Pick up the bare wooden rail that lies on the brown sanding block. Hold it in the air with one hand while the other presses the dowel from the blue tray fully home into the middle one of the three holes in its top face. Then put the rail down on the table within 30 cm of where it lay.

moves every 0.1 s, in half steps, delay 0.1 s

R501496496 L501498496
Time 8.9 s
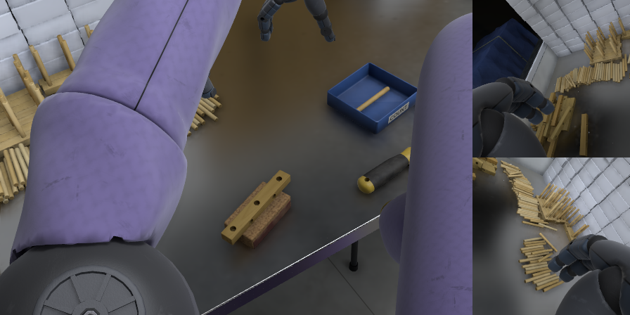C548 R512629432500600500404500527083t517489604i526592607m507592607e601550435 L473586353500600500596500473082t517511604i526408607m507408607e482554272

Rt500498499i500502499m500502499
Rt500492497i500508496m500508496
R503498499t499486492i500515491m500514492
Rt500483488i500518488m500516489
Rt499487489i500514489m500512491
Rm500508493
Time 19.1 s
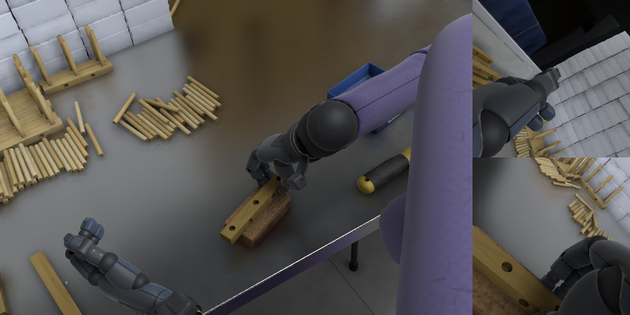C548 R499680397500600500422500563016t517524605i526556606m507556606e582637424 L456628341495479598599484502000t559419568i526421602m507421602e509651233

R501444498
R498426495497498501500
R491422486485496511500
R482432474468496520500
R475454464455494527500
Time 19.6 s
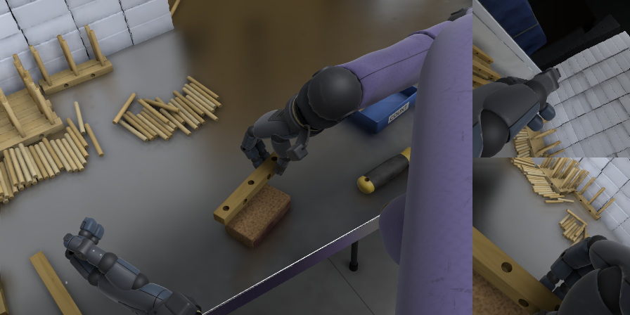C548 R496663394493599488421501561016t517524605i526556606m507556606e581633427 L456627341495479598599484502000t559419568i526421602m507421602e509651233

R471472458449494531500e533494504
R471482458448494533500
R469484458445492534500 L503498499i500515497m500515497
R468484457445492534500 L505498504t499500500i500506499m500506499
R468484455445494534500 L508498512t498499500i500508499m500508499e508508518
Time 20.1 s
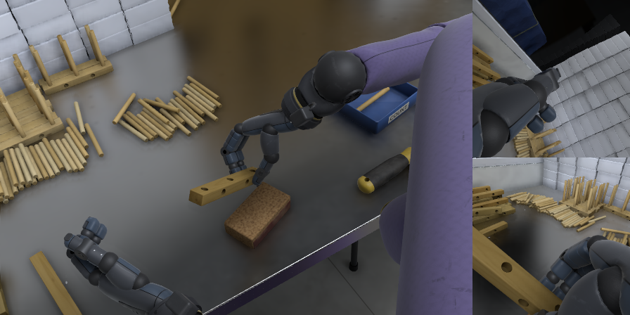C548 R487657382468576443416505554016t517524605i526556606m507556606e590634426 L456628341495479598599484502000t559419568i526430600m507430600e509651234

R468484455448494533500 L513498527t497499500i500509497m500509497e516514534
R468486455448492533500 L521496539t496498500i500511496m500511496e524516548
R466486454447492535500 L525496546t496498500i500510496m500510496e527516556
R466486454447492535500 L526498547t502501500i500499501m500499501
R469486458451494530500 L522498543
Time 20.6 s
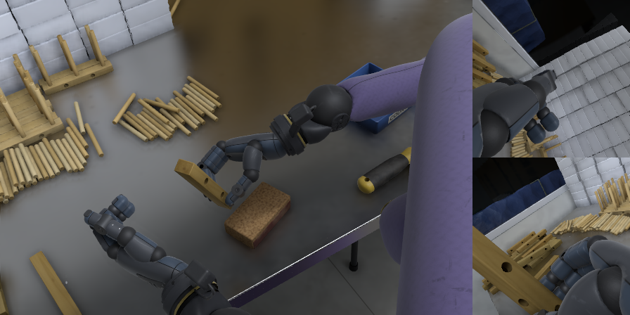C548 R479653370457533416411503546016t517524605i526556606m507556606e590640421 L460627351495479598599484502000t555417567i526441597m507441597e514654243

R474488468460496525500 L518498535i500496502m500496502
R482492476471498519500 L515498523
R491492486482498512500 L510498513
R497494490491498505500
hold
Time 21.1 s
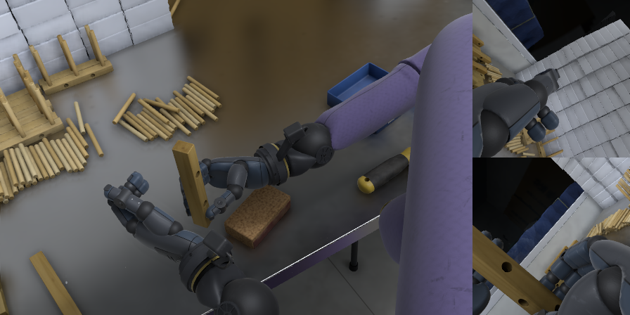C548 R473651363457501409409500543016t517524605i526556606m507556606e578637424 L464628358495479598599484502000t558419568i526437599m507437599e518656252

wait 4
R501496496
hold
hold
hold
E506492
E521469
E540441
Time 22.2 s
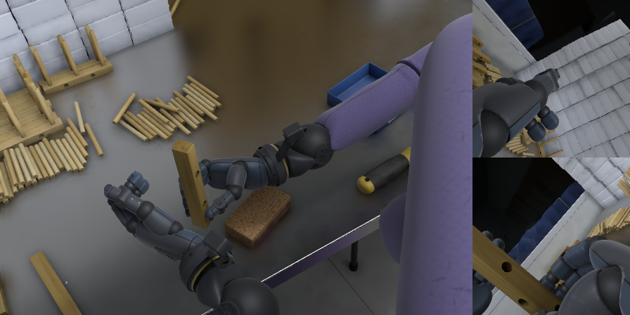C548 R473651363458500409409500542016t517524605i526556606m507556606e578637424 L464628358495479598599484502000t558419568i526437599m507437599e518656252

E552424
E549428
E533452
hold
hold
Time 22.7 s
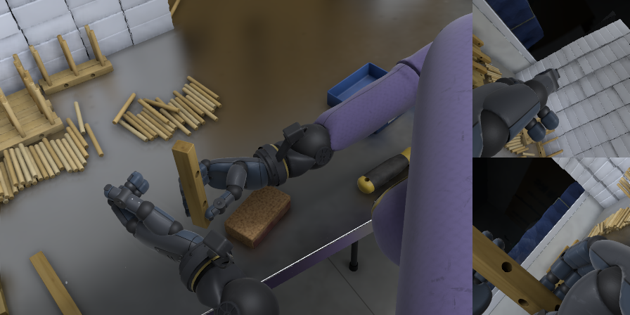C548 R473651363458500409409500542016t517524605i526556606m507556606e578637424 L464628358495479598599484502000t558419568i526437599m507437599e518656252

hold
hold
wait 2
L505496504i500503499m500503499
L509496514i500504499m500504499
L519496531500498500500t499499500i500505498m500505498
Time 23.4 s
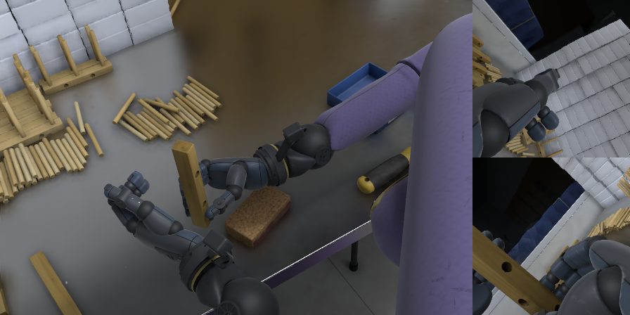C548 R473651363458500409409500542016t517524605i526556606m507556606e578637424 L464627359495479598599484502000t558419568i526438599m507438599e518656253

L527496541502496501500t497499500i500506497m500506497e517500544
L526498543t496498500i500508496m500508496e506494539
L520498537i500509495m500509495e498492530
L515496528t497498499i500509494m500509494e495492524
L512496521t497499499i500507495m500507495e493492517
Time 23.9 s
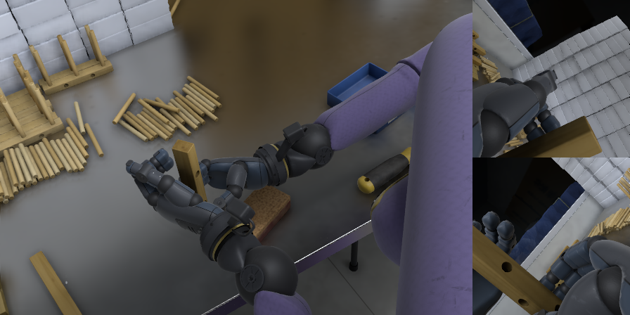C548 R473651363458500409409500542016t517524605i526556606m507556606e578637424 L469627369493478597599485504000t555417567i526449593m507449593e521655262

L509496514t504502501i500499500m500499500e492494511
Rt503534484i500475487 L505498506i500497502m500497502e491496506
Le492496501
L501498498t502501500
hold
